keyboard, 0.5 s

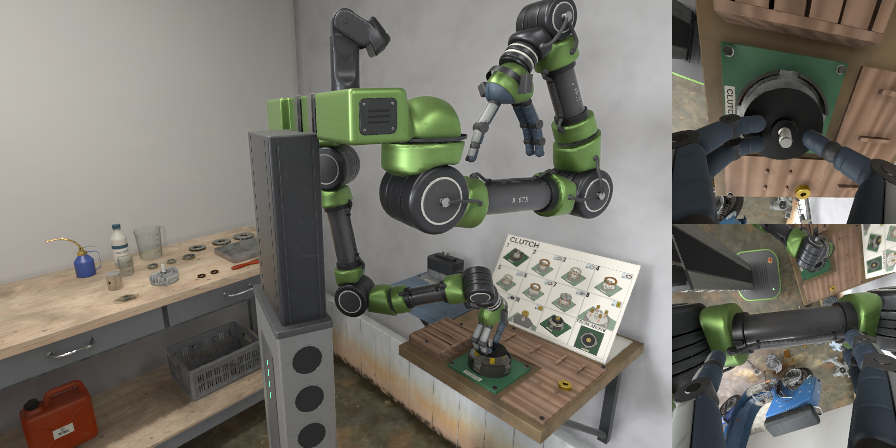R 312 89 783, 0 100 0, 93 0 36, 126, tips 0 -75 146, 12 74 147, -12 74 147. L 413 665 1035, 5 100 6, 78 -8 62, 36, tips 0 27 129, 12 -26 131, -12 -26 131. Base. Camera 1576, -1 27 96, 100 4 0

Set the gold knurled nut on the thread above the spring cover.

L> r29
